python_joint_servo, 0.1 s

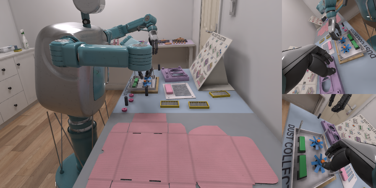R joints 101 8 -89 122 52 -79 71, 389 98 77, 0 0 -100, 70 72 0, 24, tips 15 27 125, 24 66 125, 7 66 125. L joints 87 86 -57 114 120 -77 -42, 431 335 167, 0 0 -100, -34 94 0, 22, tips 15 -28 125, 24 -66 126, 7 -66 125. Torso joints 170. Base. Camera 513 -970 418, -13 91 -39, 99 11 -6
right.servo_j([1.759, 0.136, -1.559, 2.128, 0.905, -1.381, 1.238])
right.gripper.move(0.024)
right.move_thumb(0.015, 0.027, 0.125)
right.move_index(0.024, 0.066, 0.125)
right.move_middle(0.007, 0.066, 0.125)
left.servo_j([1.527, 1.507, -0.987, 1.992, 2.095, -1.338, -0.729])
left.gripper.move(0.022)
left.move_thumb(0.015, -0.028, 0.125)
left.move_index(0.024, -0.066, 0.126)
left.move_middle(0.007, -0.066, 0.125)
torso.move(0.170)
base.move(0.000, 0.000, 0.000)

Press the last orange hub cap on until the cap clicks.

right.servo_j([1.757, 0.136, -1.562, 2.128, 0.902, -1.380, 1.238])
right.move_index(0.024, 0.067, 0.125)
left.gripper.move(0.023)
